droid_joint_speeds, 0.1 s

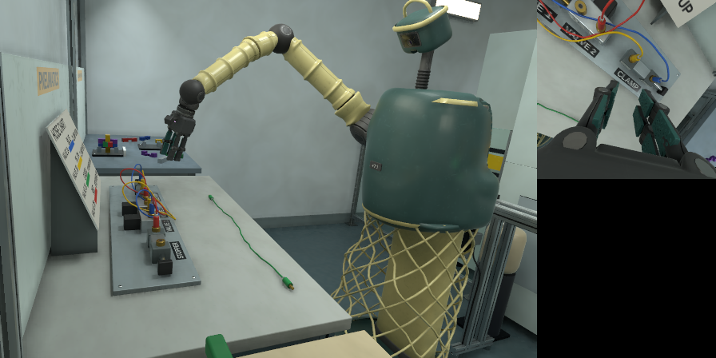R joints 136 24 22 91 -60 -49 15, 874 -309 189, 25 -17 -95, 35 -90 25, 36. Torso joints 630. Camera 1125 1015 448, -43 -87 -24, -90 42 10

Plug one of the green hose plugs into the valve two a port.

[0.03, -0.09, 0.02, 0.05, -0.02, -0.46, -0.46, 0.68, -0.002]
